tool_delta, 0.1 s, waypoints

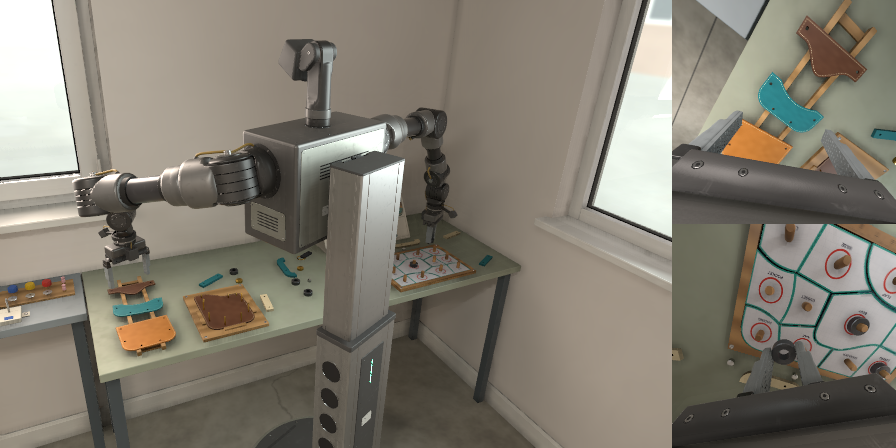R 430 883 1885, -1 100 -1, -49 -1 -87, 31. L -604 838 1398, 0 100 0, 62 0 78, 110. Base. Camera 970, 2 41 91, 100 -5 0

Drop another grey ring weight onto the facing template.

R511460523501501500469 L500500500 B500500500
